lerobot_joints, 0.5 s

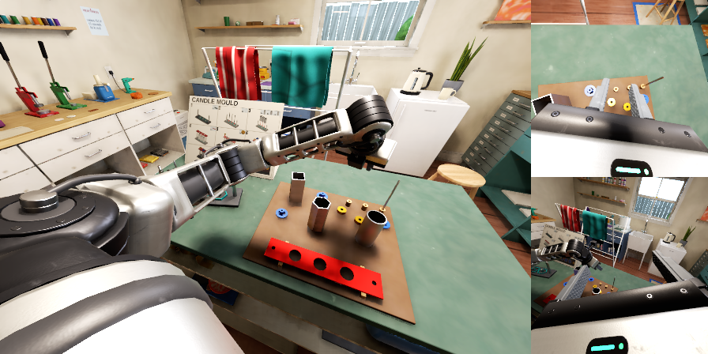R joints 53 56 -2 137 -102 64 3, 394 -161 457, 74 66 -7, 63 -66 40, 110. L joints 67 27 -55 98 -144 94 53, 586 132 192, 65 3 -76, 4 -100 -1, 36. Torso joints 434. Base. Head 41 38. Camera 105 57 461, 60 52 -61, 66 -75 0
{"right_j1.pos": 52.9, "right_j2.pos": 56.2, "right_j3.pos": -2.4, "right_j4.pos": 137.4, "right_j5.pos": -101.7, "right_j6.pos": 64.1, "right_j7.pos": 2.6, "right_grip.pos": 100, "left_j1.pos": 67.1, "left_j2.pos": 27.2, "left_j3.pos": -54.7, "left_j4.pos": 98.1, "left_j5.pos": -143.9, "left_j6.pos": 93.7, "left_j7.pos": 53.2, "left_grip.pos": 32, "t1.pos": 434.1, "forward.pos": 0.0, "left.pos": 0.0, "turn_left.pos": 0.0, "pan.pos": 41.2, "tilt.pos": 37.6}

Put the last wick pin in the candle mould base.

{"right_j1.pos": 52.9, "right_j2.pos": 56.2, "right_j3.pos": -2.4, "right_j4.pos": 137.3, "right_j5.pos": -101.7, "right_j6.pos": 64.0, "right_j7.pos": 2.6, "right_grip.pos": 100, "left_j1.pos": 72.9, "left_j2.pos": 11.5, "left_j3.pos": -58.3, "left_j4.pos": 74.6, "left_j5.pos": -143.9, "left_j6.pos": 82.2, "left_j7.pos": 44.2, "left_grip.pos": 32, "t1.pos": 434.0, "forward.pos": 0.0, "left.pos": 0.0, "turn_left.pos": 0.0, "pan.pos": 41.1, "tilt.pos": 37.6}
